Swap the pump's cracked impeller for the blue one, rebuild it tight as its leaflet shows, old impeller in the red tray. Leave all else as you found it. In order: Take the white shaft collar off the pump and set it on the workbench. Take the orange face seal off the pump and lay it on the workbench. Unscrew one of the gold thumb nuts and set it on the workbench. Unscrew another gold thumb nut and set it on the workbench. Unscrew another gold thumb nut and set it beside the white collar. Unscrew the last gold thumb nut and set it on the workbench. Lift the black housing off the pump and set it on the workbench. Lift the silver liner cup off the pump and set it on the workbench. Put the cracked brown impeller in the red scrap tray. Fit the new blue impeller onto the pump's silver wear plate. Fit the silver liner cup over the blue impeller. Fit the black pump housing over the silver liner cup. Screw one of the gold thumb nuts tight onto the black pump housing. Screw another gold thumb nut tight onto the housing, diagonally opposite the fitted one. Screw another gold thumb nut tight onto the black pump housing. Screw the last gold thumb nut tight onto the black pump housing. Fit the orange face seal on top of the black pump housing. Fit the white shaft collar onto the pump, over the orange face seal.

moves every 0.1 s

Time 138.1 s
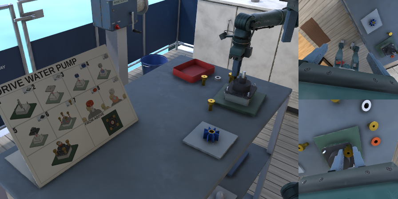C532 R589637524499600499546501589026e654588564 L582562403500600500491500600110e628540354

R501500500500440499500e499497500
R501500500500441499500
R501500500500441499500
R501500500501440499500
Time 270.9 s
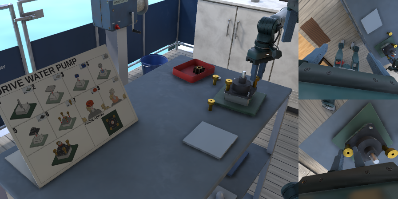C532 R607637513498600500407498463026e661583567 L582562403500600500491500600110e627540353

R500500500499560500500
R500500500499560500500
R500500500499560500500
R500500500499560500500
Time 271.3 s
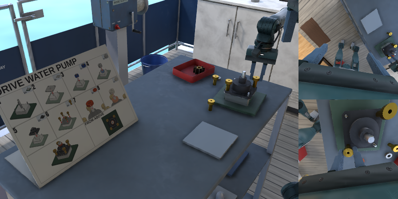C532 R607637513499600499413499550026e661584567 L582562403500600500491500600110e627540353

R500500500500559500500
R500500500500559500500
R500500500500560500500
R500500500499560500500
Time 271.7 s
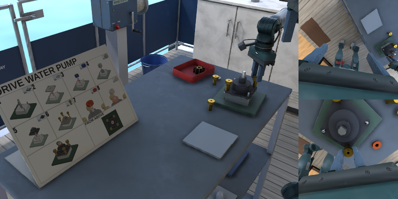C532 R607637513498600500485500599026e661584567 L582562403500600501491499600110e627540353

R500500500499560500500
R500500500499560500500
R500500500499559500500e499496500
R500500500499559500500
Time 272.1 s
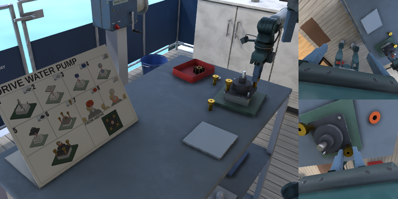C532 R607637513499600500567501574026e661584567 L582562403500600501491499600110e627540353

R500500500499560500500
R500500500499560500500
R500500500499560500500
R500500500499555500500
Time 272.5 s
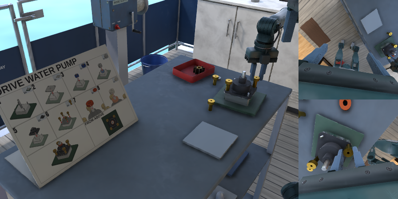C532 R607637513499600499600501494026e661584567 L582562403500600501491499600110e627540353

R500500500499535500500
hold
R500500500500502500500
hold
hold
